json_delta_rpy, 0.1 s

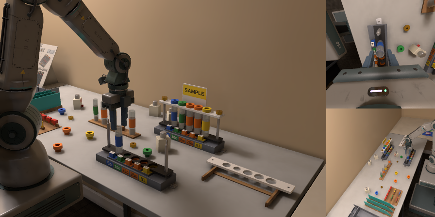R 383 -76 150, -1 1 -100, 100 -3 -1, 38. Base. Camera -361 -819 582, 76 56 -33, 60 -80 2

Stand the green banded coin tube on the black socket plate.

{"arm": {"position": {"x": 9.2, "y": 15.8, "z": 13.8}}}
